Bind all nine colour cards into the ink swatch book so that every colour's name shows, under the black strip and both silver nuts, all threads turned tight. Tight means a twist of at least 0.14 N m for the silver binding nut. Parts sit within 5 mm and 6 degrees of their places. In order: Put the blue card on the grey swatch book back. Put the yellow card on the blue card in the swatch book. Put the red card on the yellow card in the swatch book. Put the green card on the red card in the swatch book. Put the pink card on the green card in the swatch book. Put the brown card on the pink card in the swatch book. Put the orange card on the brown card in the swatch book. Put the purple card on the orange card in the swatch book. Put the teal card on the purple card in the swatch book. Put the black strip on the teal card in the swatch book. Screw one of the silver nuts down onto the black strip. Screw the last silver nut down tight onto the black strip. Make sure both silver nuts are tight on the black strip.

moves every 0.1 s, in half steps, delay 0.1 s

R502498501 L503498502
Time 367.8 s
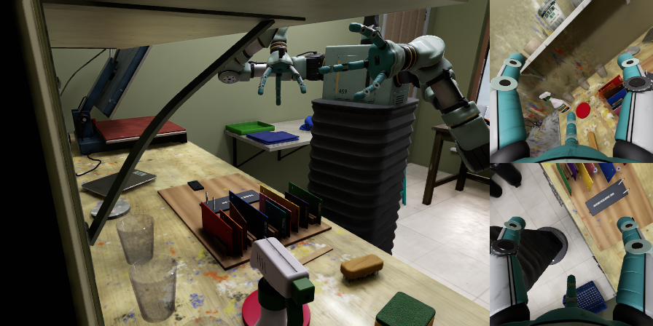C518 R528531529503590457414524545142t500418647i571541647m429541647e482512595 L554505440406508466468516593142t500582647i571459647m429459647e647556444

B503502502
B511508505
L500498500 B522517511
B533525516
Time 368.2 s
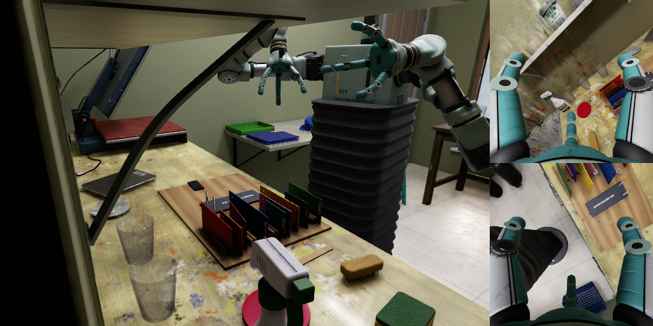C518 R528530527503590457413524544142t500418647i571541647m429541647e481512592 L555504438407508465467516593142t500582647i571459647m429459647e647557442

B541531520
L503504482 B547535523
B549538524
B548537524
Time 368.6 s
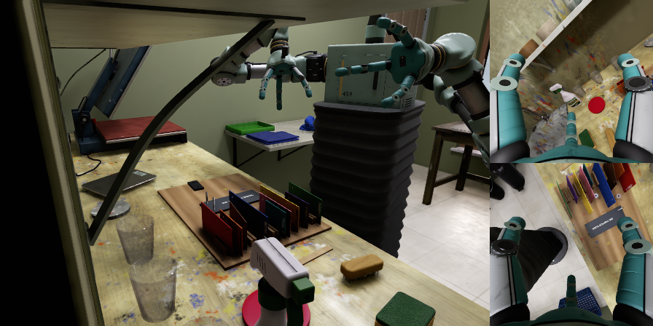C518 R527531498506590458411524539142t500418647i571541647m429541647e477512565 L559505410409509460461516591142t500582647i571459647m429459647e651557425

B543533521
B536527518
B527521514
B517513509
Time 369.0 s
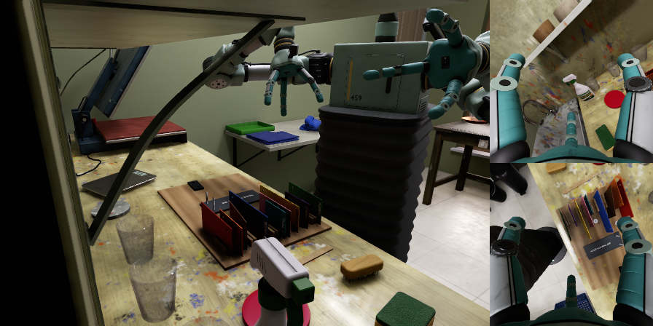C518 R529531472508591458409523534142t500418647i571541647m429541647e474512535 L566505386411509455456515589142t500582647i571459647m429459647e657556404

hold
hold
hold
hold
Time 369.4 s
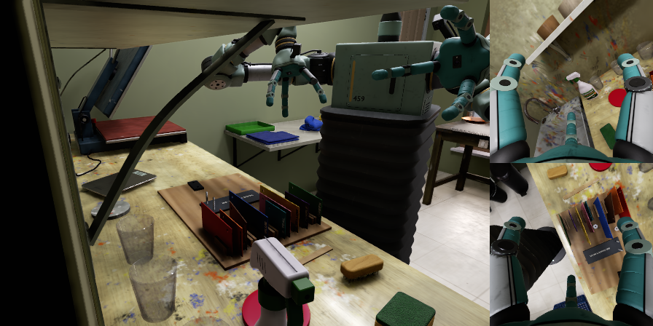C518 R529531469508590458408524532142t500418647i571541647m429541647e474512528 L567505384412508454455516588142t500582647i571459647m429459647e658556400

hold
hold
hold
hold
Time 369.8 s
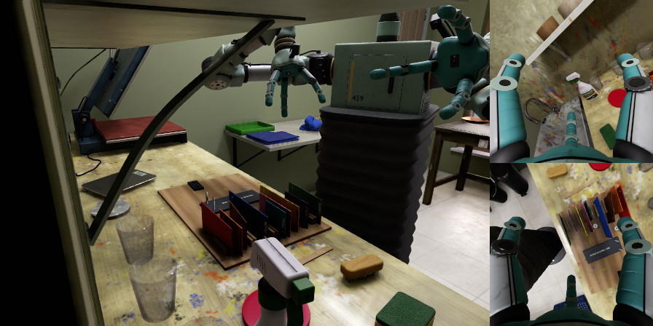C518 R529531468509590458408524533142t500418647i571541647m429541647e474512527 L566505383412509454455516588142t500582647i571459647m429459647e658556400

hold
hold
hold
R500498503
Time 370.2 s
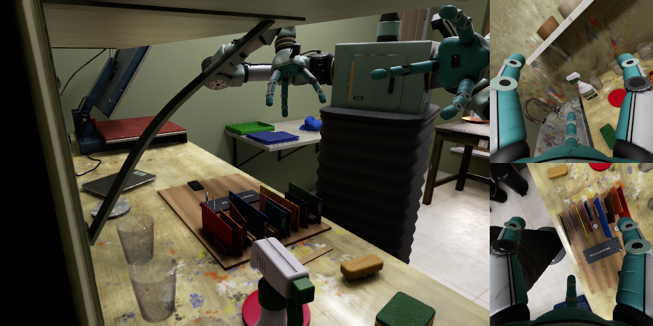C518 R529531468508590458408524532142t500418647i571541647m429541647e474512527 L567505383412508454455516588142t500582647i571459647m429459647e658556400

hold
hold
R502502501 L503502502
R503514502e500518500 L502512504e497518500
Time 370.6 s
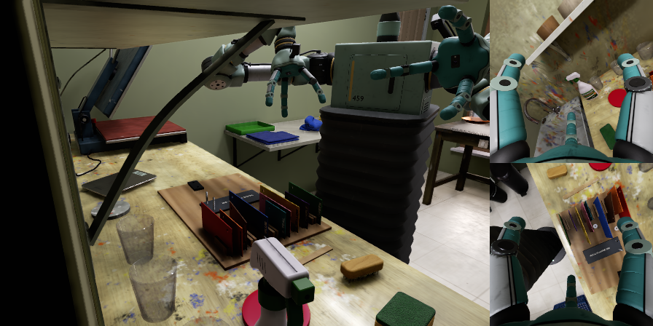C518 R529531468509590458408524533142t500418647i571541647m429541647e474512527 L566505383412509454455516588142t500582647i571459647m429459647e658556400

R502530504e500534500 L502528504e497534500
R502548504e500552500 L500548503e496552502
R500562503e500564503 L500564503e498566506
R502564501e500566503 L502566501e498568506
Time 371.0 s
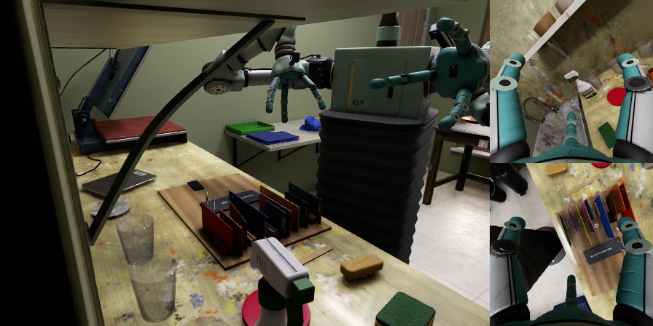C518 R529536469508590458408524533142t500418647i571541647m429541647e474516527 L567510383412509454455516588142t500582647i571459647m429459647e658560400

R502562501e499564502 L502560501e498566503
R503556502e500560500 L502554504e497560500
R502552504e500558500 L502552504e496556499
R502552504e500558500 L502552504e496556499
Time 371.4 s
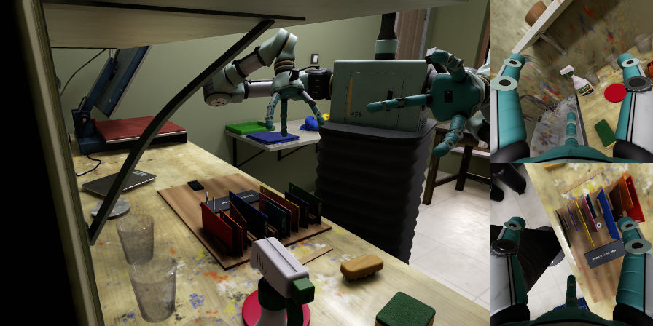C518 R529547468509590458408524533142t500418647i571541647m429541647e474526528 L567521383412508454455516588142t500582647i571459647m429459647e658571401

R500554503e500560500 L502554501e497558500
R502554501e500558500 L502552501e497558500
R502554501e500558500 L502552501e497556500
R502552501e500556500 L500552503e497556500
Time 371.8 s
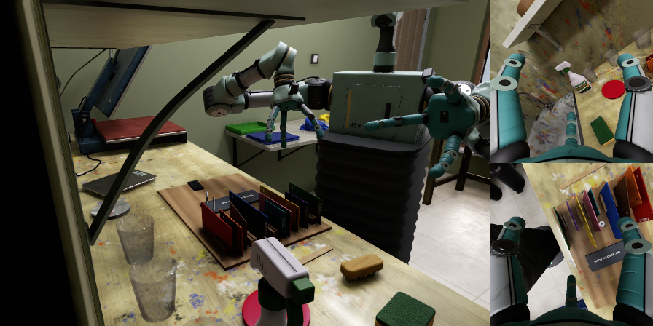C518 R529556468509590458408524532142t500418647i571541647m429541647e474535528 L567530383412508454455516588142t500582647i571459647m429459647e659580401

R502550501e500556500 L500550503e496554499
R500546503e500552500 L500546503e495550496
R500534503e500544497 L502534504e493540492
R500520503
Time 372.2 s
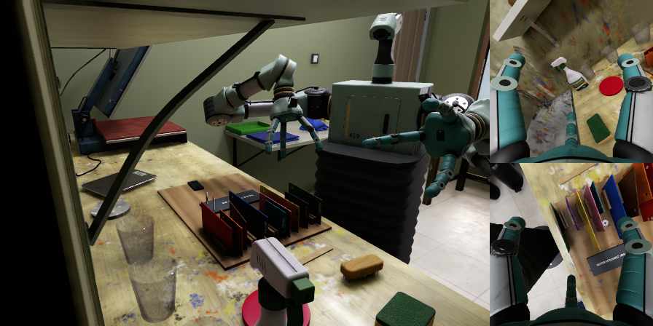C518 R529564468509590458408524532142t500418647i571541647m429541647e474544528 L567538383412508454455516588142t500582647i571459647m429459647e658589401

hold
hold
hold
R503500502 L502500501
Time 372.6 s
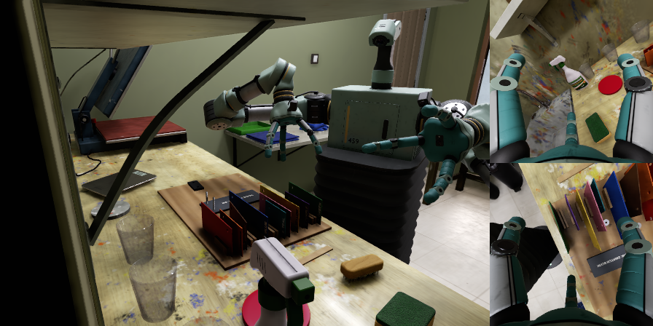C518 R529566468509590458408524533142t500418647i571541647m429541647e474547527 L567540383412508454455516588142t500582647i571459647m429459647e658591400

hold
hold
R498494499501502496500t500508500i493496500m507496500
R497490498502504494500t500512500i490494500m510494500
R491488496504508488500t500511500i490494500m510494500
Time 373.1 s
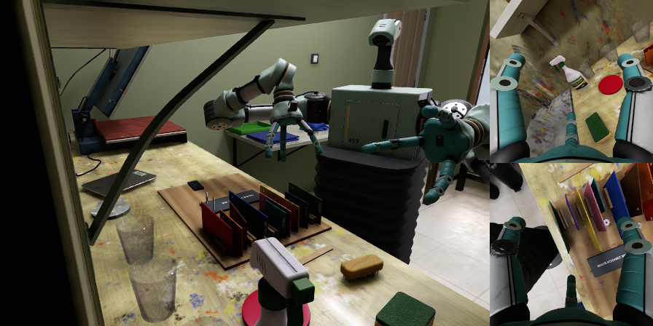C518 R529566468509590458409524533142t500420647i569540647m431540647e474547527 L567540383412508454455516588142t500582647i571459647m429459647e658591400

R489492495506512485500t500509499i491495499m509495499
R486498492509516482500t500506500i491495500m509495500
R484502491510518480500t500505500i491495500m510495500
R481504489511520478500t500505500i490494500m510494500
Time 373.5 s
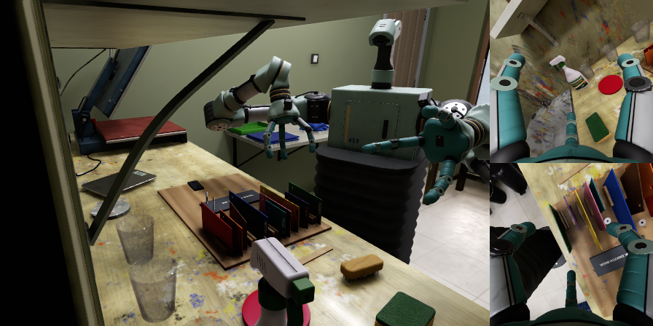C518 R528564467513591460413530538115t500434647i556532647m444532647e474548528 L567540383412508454455516588142t500582647i571459647m429459647e658591400

R479506487511522475500t500507500i490494500m510494500
R479510485513526472500t500508500i490494500m510494500
R477512483516528472500t500508500i490494500m510494500
R476514482517530473500t500508500i490494500m510494500
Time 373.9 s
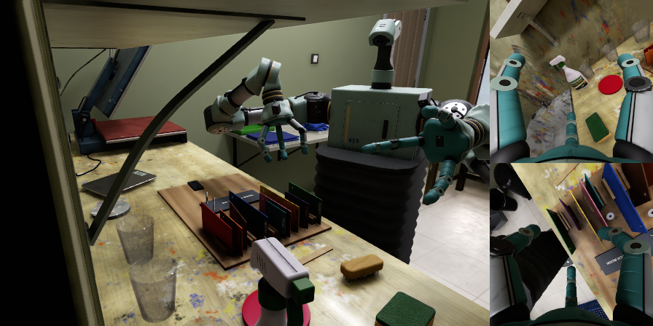C518 R525566465521591464422538550092t500441647i545526647m455526647e474552529 L567540383412509454455516588142t500582647i571459647m429459647e658591400

R475514484517530473500t500508500i490494500m510494500
R475516484517532473500t500509500i489494500m511494500
R475516484519532474500t500511500i489494500m511494500
R475516484521532475500t500512500i489494500m511494500
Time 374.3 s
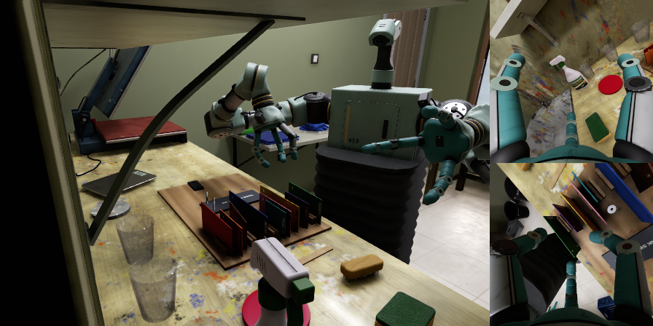C518 R521568462529590469438543566067t500451647i533519647m467519647e474556529 L567540383412509454455516588142t500582647i571459647m429459647e658591400

R476516482521532475500t500512500i489494500m511494500
R476516482522532477500t500512500i489494500m511493500
R476516482521534478500t500513500i490494500m507496500
R477516483523534479500t500513500i495497500m505497500
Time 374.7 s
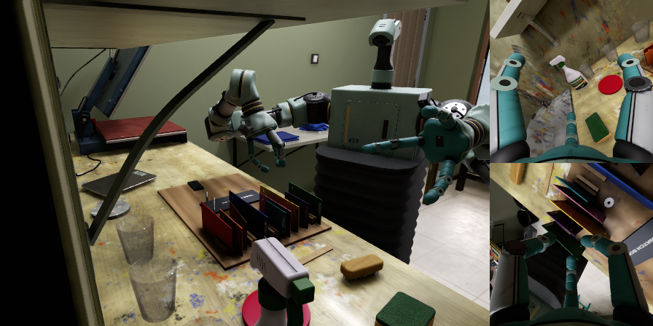C518 R517571459537589473457542580038t500466647i521512647m480512647e475559529 L567540383412509454455516588142t500582647i571459647m429459647e658591400

R476516485521536481500t500513500i496498500m504498500
R476514485523536482500t500502499i496497498m505497498e505516486
R476514485522536484500t500505497i491495495m510494495
R477514483523536485500t500502499i498499499m502499499
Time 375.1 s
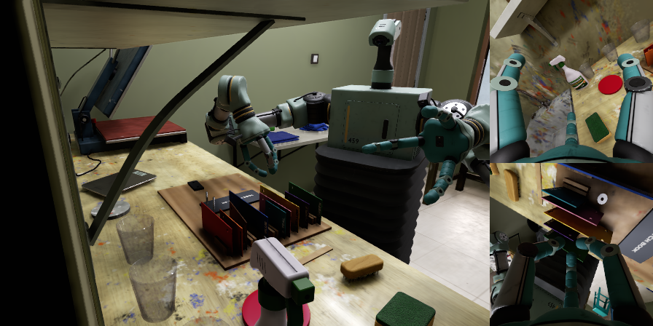C518 R513574456542588477478535591019t500480647i514508647m486508647e475561527 L567540383412509454455516588142t500582647i571459647m429459647e658591400

R477514483523536485500t500508498i494497497m506497497
R477514483522536487500t500510497i491495495m509495495
R478514486523536489500t500511495i488493492m512493492
R478512486523538489500t500498503i507504504m493504504
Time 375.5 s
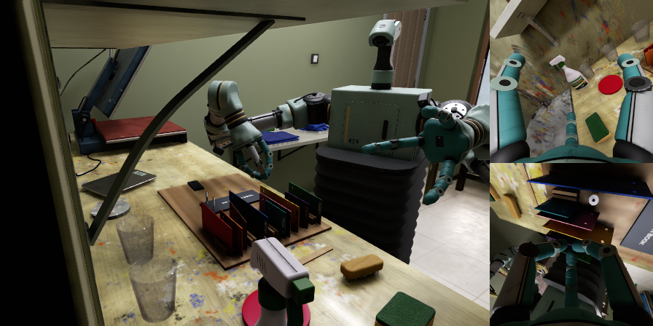C518 R509576454545587479500523597004t500486644i507504643m493504643e476562525 L567540383412509454455516588142t500582647i571459647m429459647e658591400

R478512486523538492500
R478510486522540494500
R481510486521540495500t500498501
R482510487520540497500i501501500m499501500
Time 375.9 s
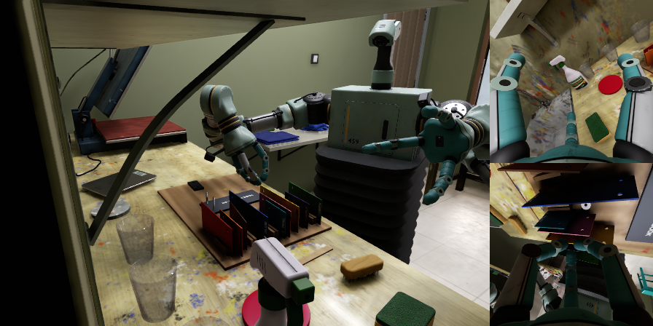C518 R505579451545587481521510597013t500485647i513507646m487507646e477563523 L567540383412509454455516588142t500582647i571459647m429459647e658591400

R482510487520542497500
R481508489518542499500
R481508489517542500500e506508485
R483506490515542503500
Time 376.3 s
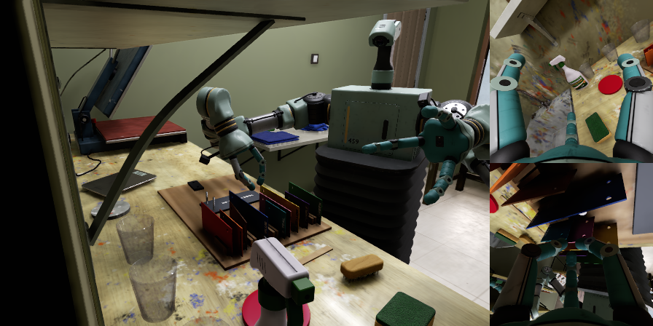C518 R502581449543588481543499590015t500484647i514508647m486508646e477563522 L567540383412509454455516588142t500582647i571459647m429459647e658591400

R484506491514542505500
R489504492510542507500
R490504493507540508500
R492502494506536509500
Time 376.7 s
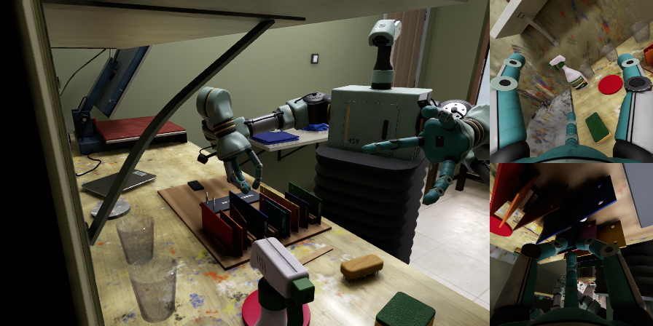C518 R499582447536591478562494578015t500484647i514508646m486508646e478564520 L567540383412509454455516588142t500582647i571459647m429459647e658591400

R492502497503532510500e498494503
R494502498503530510500
R494502498501526508500
R497502498500522507500
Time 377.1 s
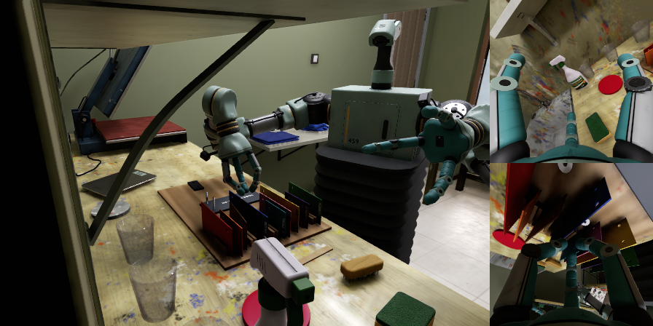C518 R497583446527593475576495564015t500484647i514508646m486508646e478564521 L567540383412509454455516588142t500582647i571459647m429459647e658591400

R498502499500518507500
R499504502498514506500
R500504503498510506500
R500504503e497496508
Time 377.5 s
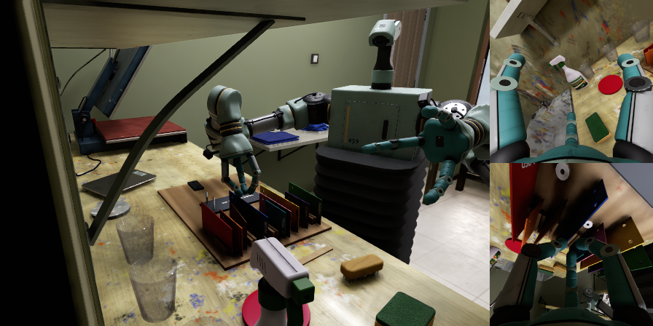C518 R496584445521594472583498555015t500484647i514508646m486508646e478564521 L567540383412509454455516588142t500582647i571459647m429459647e658591400

R502502501500504503500e496490505
hold
hold
hold
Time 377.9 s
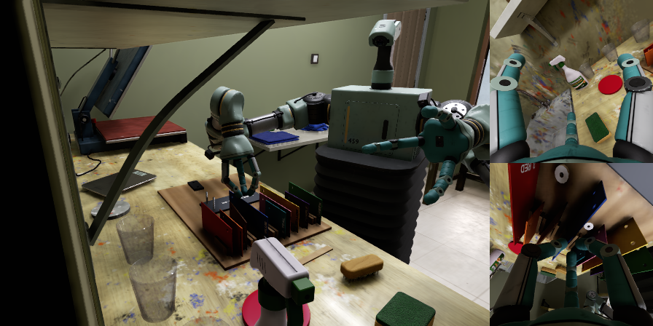C518 R496585445518594471585500553015t500484647i514508646m486508646e477564523 L567540383412509454455516588142t500582647i571459647m429459647e658592400

hold
R500498503
hold
R501496506
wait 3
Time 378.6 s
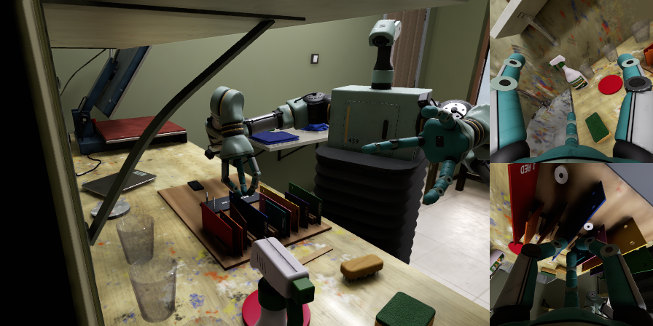C518 R496584445518594471585500553015t500484647i514508646m486508646e477563523 L567540383412509454455516588142t500582647i571459647m429459647e658592400

hold
R503510502
R505524504498502499500
R505538506
R504540505
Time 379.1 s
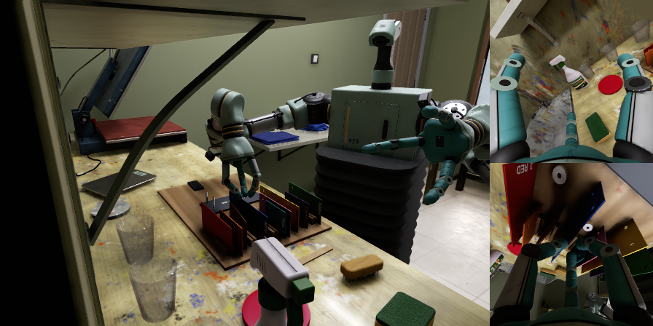C518 R496587445518594471585500552015t500484647i514508646m486508646e477564523 L567540383412509454455516588142t500582647i571459647m429459647e658591400

R502530504
hold
hold
hold
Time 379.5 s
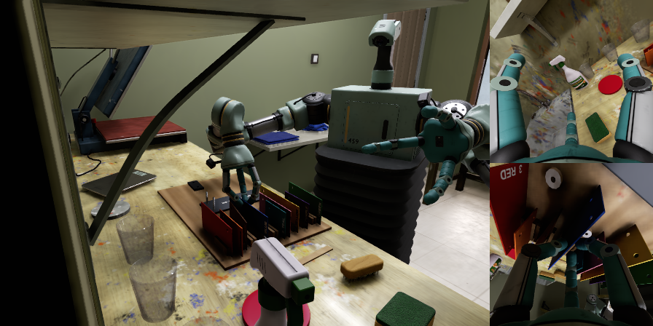C518 R497592446518594471585500552015t500484647i514508646m486508646e478568525 L567540383412509454455516588142t500582647i571459647m429459647e658592400

hold
R502498501t500505500i496497500m504498500
R502500501
Rt500505500i496497500m504497500
Rt500500499i495498500m504497500
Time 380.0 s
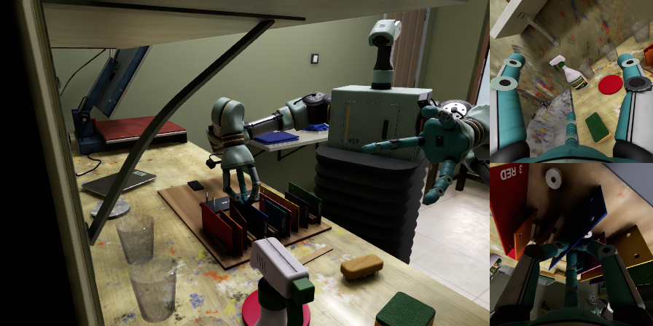C518 R496592446518594471585500552009t500488647i511506647m489507647e478569525 L567540383412509454455516588142t500582647i571459647m429459647e658591400

Ri495498500m504497500
Ri495498500m504498500
Ri496497500m505497500
Rt500505498i495497496m506497496
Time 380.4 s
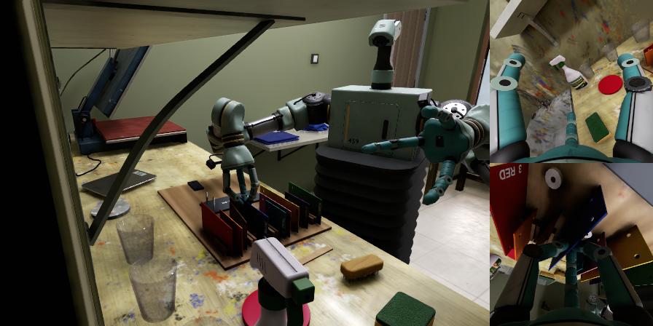C518 R497592446518594471585500552003t500487646i506504647m493504647e478569525 L567540383412508454455516588142t500582647i571459647m429459647e658592400

Rt500510496i489494492m511494492
Rt500513494i484491488m516492488
Rt500512494m515492489
Rt500512494
Rm515492490
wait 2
R502480504
R502460504
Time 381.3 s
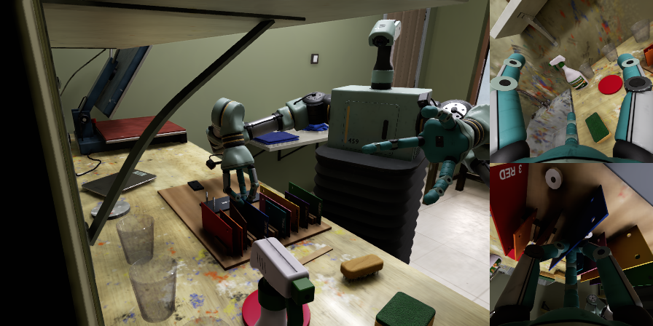C518 R497592446518594471585500552000t500489646i505503646m494503646e478569525 L567540383412509454455516588142t500582647i571459647m429459647e658591400

R496430505502496504500
R488408509503488510500
R469400519504468525500
R448406534506446539500
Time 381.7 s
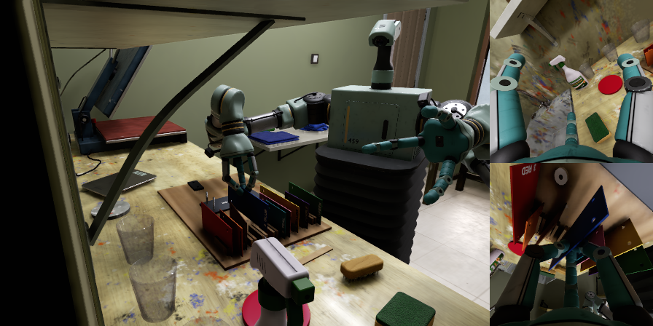C518 R496582446516595472584502555000t500489646i505503646m494503646e477562524 L567540383412508454455516588142t500582647i571459647m429459647e658591400

R430428545506426546500
R421452556504412545500
R419476562500404534500e488452563
R420492568495400524500
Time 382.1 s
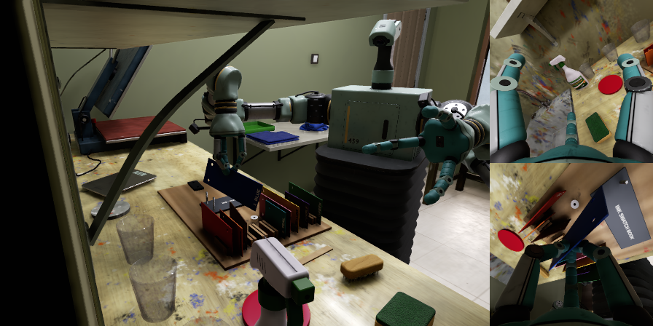C518 R485571453503598478554517583000t500489646i505503646m494503646e474545528 L567540383412508454455516588142t500582647i571459647m429459647e658591400

R428506571487398508500
R434514573479400492500
R448524574468404476500
R460530572458414462500
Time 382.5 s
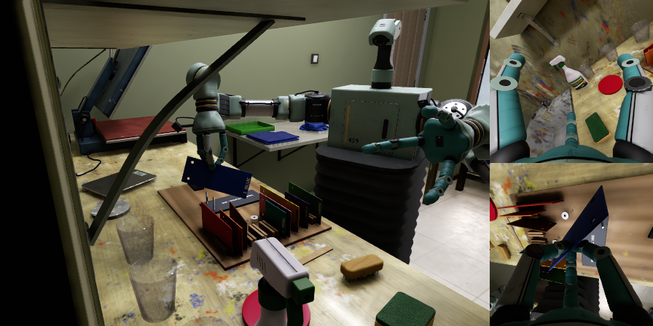C518 R473572464513596475502525597000t500489646i505503646m494503646e472543541 L567540383412508454455516588142t500582647i571459647m429459647e658591400

R476536567446426453500
R488538563437438447500
R503540557428450442500
R515540551422460440500
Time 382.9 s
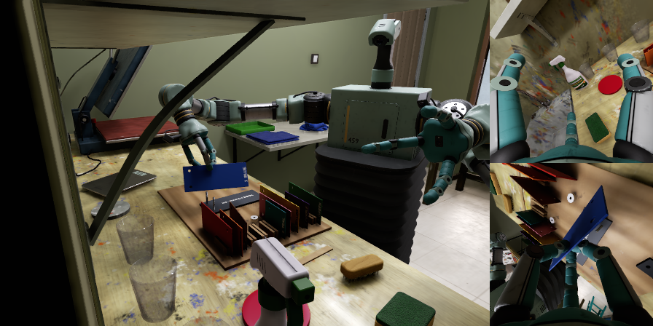C518 R470578474548579462475554581000t500489646i505503646m494503646e473550555 L566540383412509454455516588142t500582647i571459647m429459647e658592400

R525544543418472442500
R530544537417482444500
R531546533422494450500
R531544525432500457500
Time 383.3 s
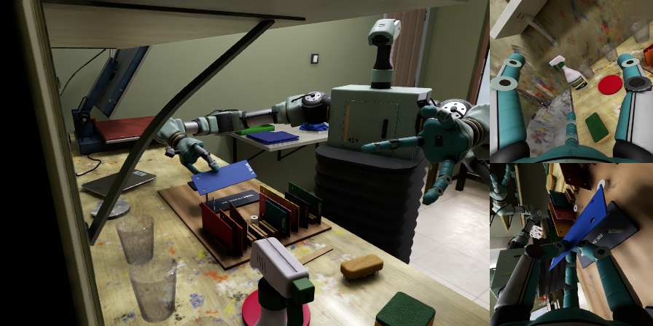C518 R474584480575538446488588546000t500489646i505503646m494503646e476563564 L566540383412509454455516588142t500582647i571459647m429459647e658591400

R527542517448502469500
R522538511464502478500
R515528503478502489500
R510516503
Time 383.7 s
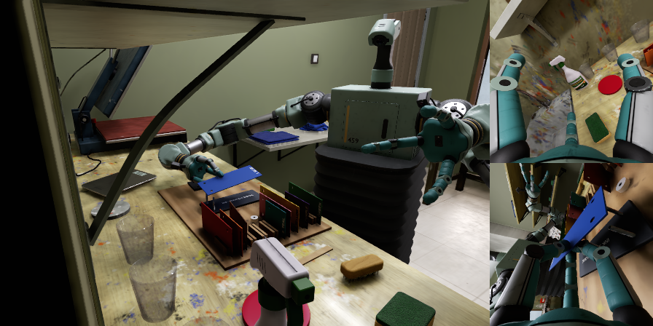C518 R477590483579508439505598519000t500489646i505503646m494503646e480574569 L566540384412509454455516588142t500582647i571459647m429459647e658591400

hold
R504498501498500499500
hold
hold
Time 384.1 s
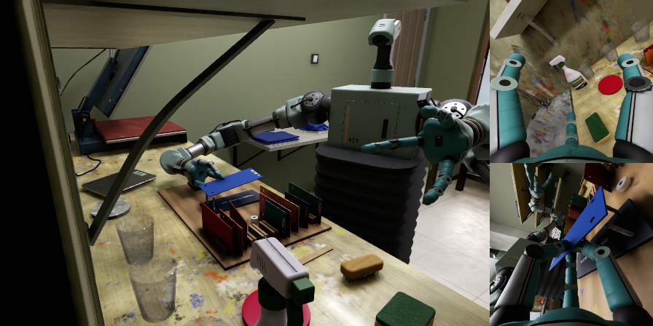C518 R478592483578505438506599516000t500489646i505503646m494503646e481576569 L566540383412509454455516588142t500582647i571459647m429459647e658592400

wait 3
R506496499
hold
R506496499
hold
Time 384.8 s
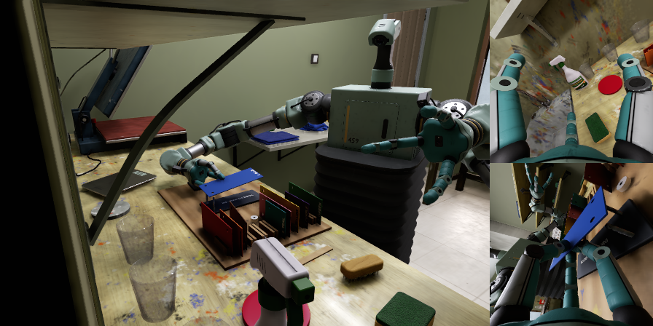C518 R478592483579505438506599516000t500489646i505503646m494503646e481576569 L566540383412509454455516588142t500582647i571459647m429459647e658592400

hold
R506496499507500490500
R507496498511502481500
R507498498511502481500
R504500498
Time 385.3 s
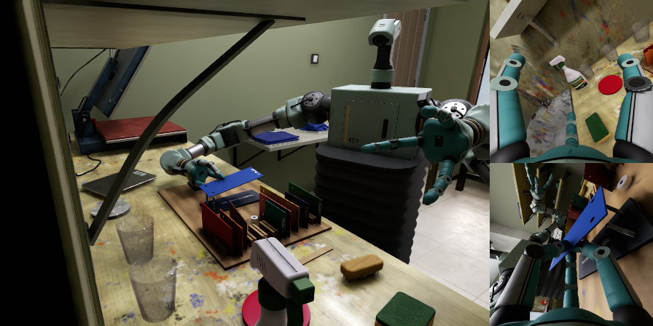C518 R479592483579503438510598518000t500489646i505503646m494503646e481577569 L566540383412509454455516588142t500582647i571459647m429459647e658592400

R503500500
hold
hold
hold
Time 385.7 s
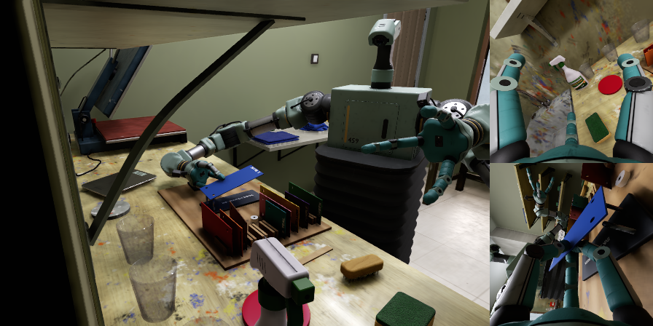C518 R479592482578501438515597521000t500489646i505503646m494503646e481577569 L566540383412509454455516588142t500582647i571459647m429459647e658592400

R502500501501500498500
R502504501503498500500
R502514501
R502520501503498502500
R503522502502500507500
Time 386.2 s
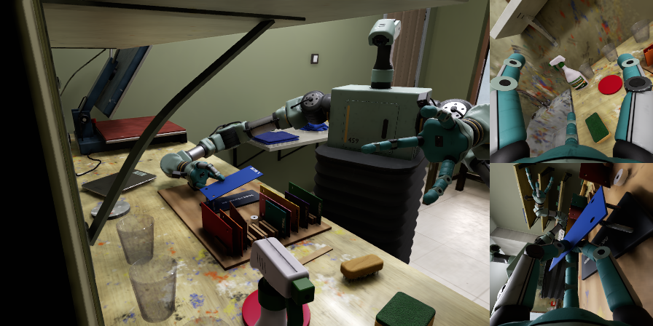C518 R478593482579501438516596522000t500489646i505503646m494503646e481578568 L566540383412509454455516588142t500582647i571459647m429459647e658592400

R503518502501498513500
R503510502
R504504501
hold
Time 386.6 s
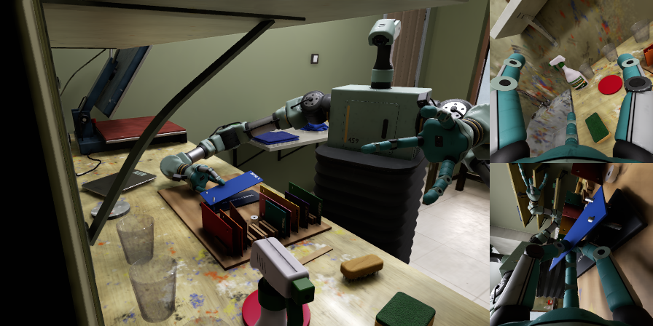C518 R478597483579506439511597523000t500489646i505503646m494503646e481578567 L566540383412509454455516588142t500582647i571459647m429459647e658592400

hold
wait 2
R501498498505500504500t500506497i492496495m508496495
R500500497510500507500t500499500i499500500m501500500
R498502496515500511500t500498500i501501500m499501500
